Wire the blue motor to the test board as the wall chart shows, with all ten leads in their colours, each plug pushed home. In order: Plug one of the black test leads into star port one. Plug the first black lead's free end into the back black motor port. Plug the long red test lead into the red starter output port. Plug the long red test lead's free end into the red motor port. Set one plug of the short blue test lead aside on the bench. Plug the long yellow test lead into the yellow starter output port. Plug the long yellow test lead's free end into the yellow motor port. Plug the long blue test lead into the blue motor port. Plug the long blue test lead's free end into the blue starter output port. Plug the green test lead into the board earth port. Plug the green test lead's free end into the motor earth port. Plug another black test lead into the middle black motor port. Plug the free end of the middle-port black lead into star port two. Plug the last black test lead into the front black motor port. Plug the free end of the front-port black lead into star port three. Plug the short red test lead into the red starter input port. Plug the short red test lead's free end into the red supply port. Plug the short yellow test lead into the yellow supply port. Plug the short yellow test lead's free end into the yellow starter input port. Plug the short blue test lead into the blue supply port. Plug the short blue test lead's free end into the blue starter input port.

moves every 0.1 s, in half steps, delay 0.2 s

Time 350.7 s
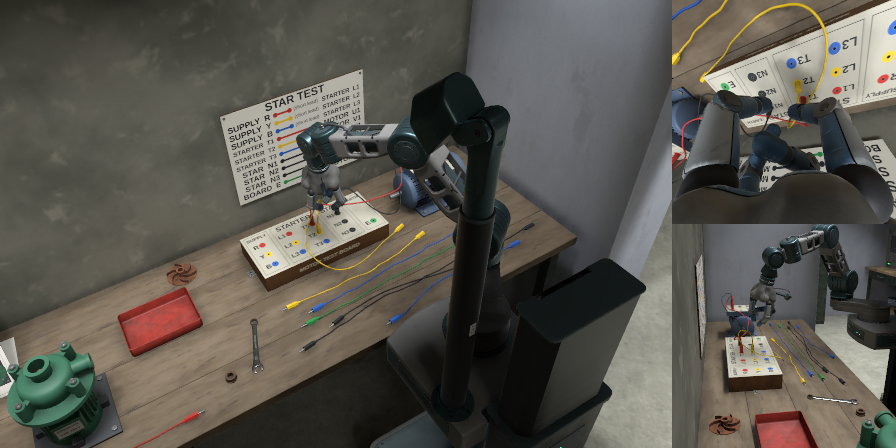C541 R474761574501597525416487553000t500465658i520500657m500477598r480500657e530678521

R549508520494464492500
R549510520492464494500
R549510520492464494500
R549508523492464494500e531506516
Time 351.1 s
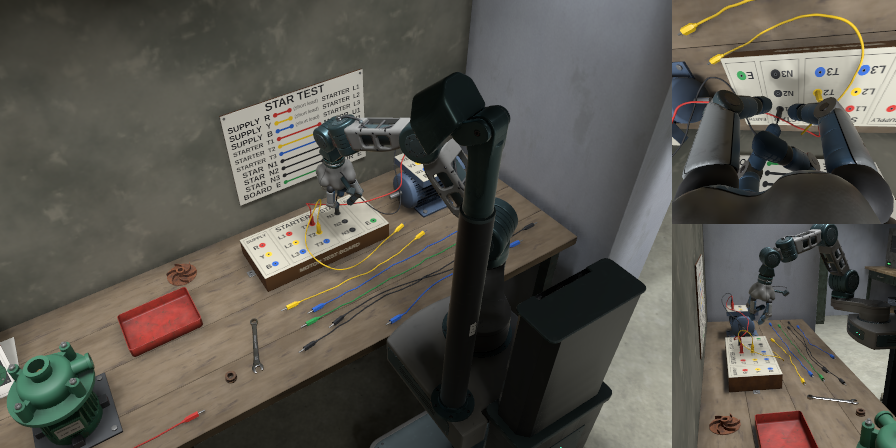C541 R484763578501598521405494529000t500465658i520500657m500477598r480500657e537676523

R549508523492464494500
R549510520494464495500
R549510520494464495500
R549508520494464495500
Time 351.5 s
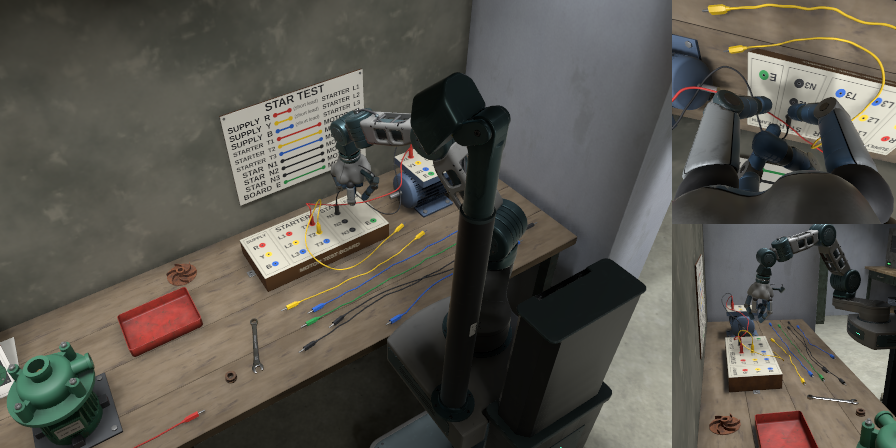C541 R495764583500599515400500503000t500465658i520500657m500477598r480500657e544677526

R547508521494464495500
R547510521493466496500
R546514520493464496500
R546516520494464498500
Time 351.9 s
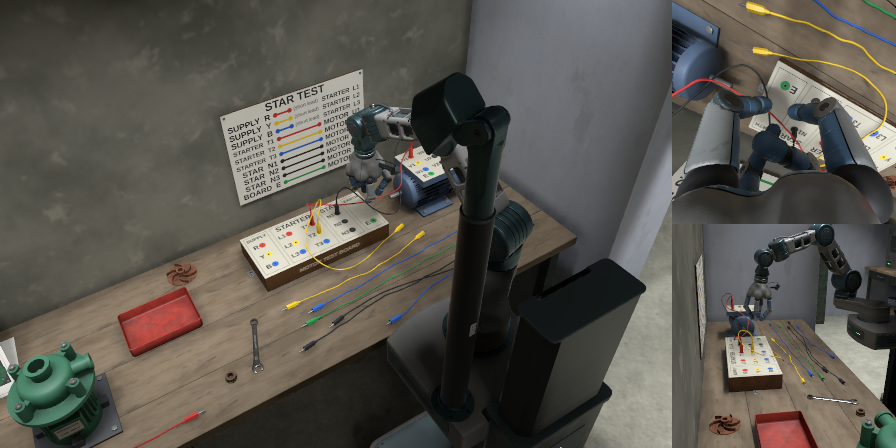C541 R505767587500599511403503476000t500465658i520500657m500477598r480500657e549677529

R541518519494464498500
R538524516494464498500
R534532515493464499500
R531538513493464499500
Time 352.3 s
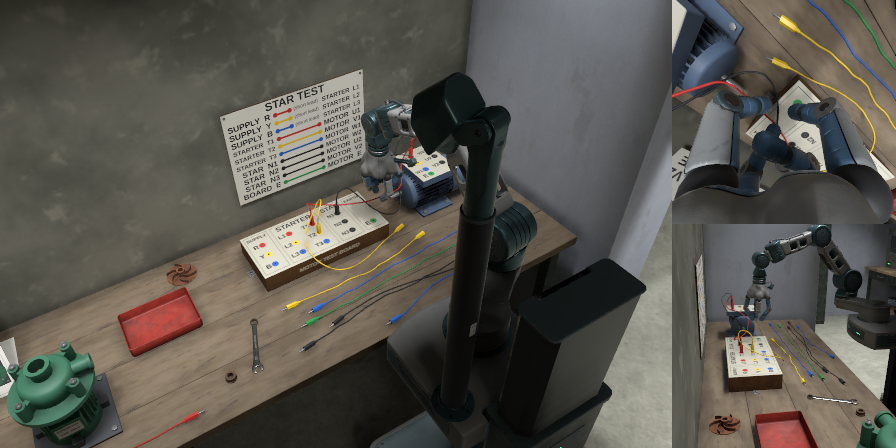C541 R514770591500600506413503450000t500465658i520500657m500477598r480500657e554678532

R527540512493466499500
R519532508496472499500
R512522505497482500500
R506510502500492500500
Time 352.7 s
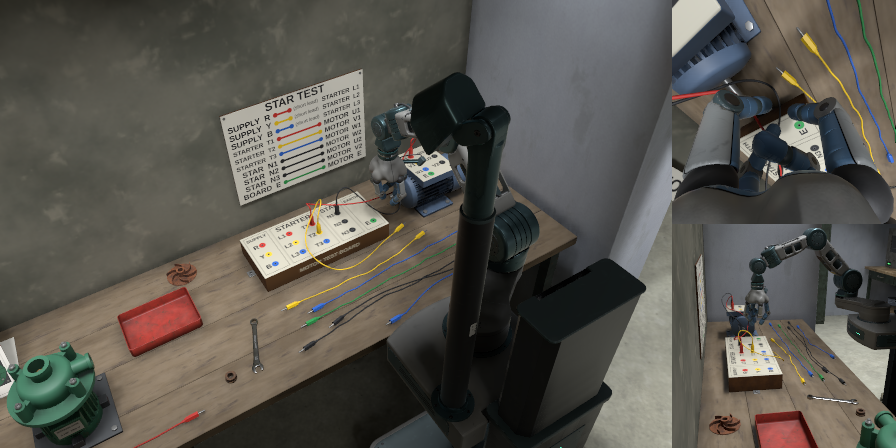C541 R520778593500600500429500430000t500465658i520500657m500477598r480500657e556682537

hold
R500500500
hold
hold
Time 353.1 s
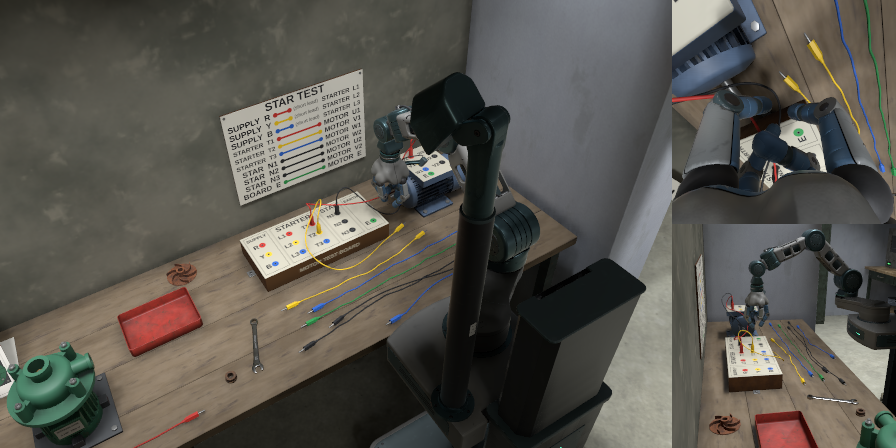C541 R522780594500600500433500426000t500465658i520500657m500477598r480500657e556683539

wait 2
Rr493500499
hold
Rr493500499
Rr490500500
Rr489500501
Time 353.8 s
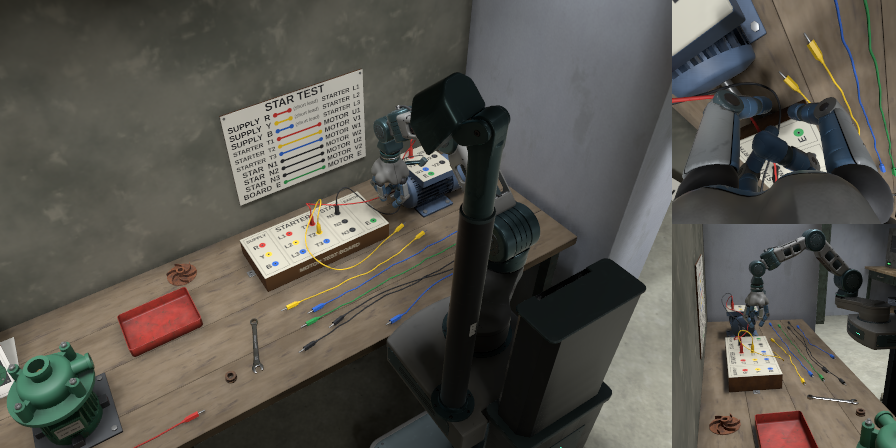C541 R522780594500600500433500426000t500465658i520500657m500477598r475500656e556683539

Rr488500501
Rr488500501
Rr488500500
Rr488500500
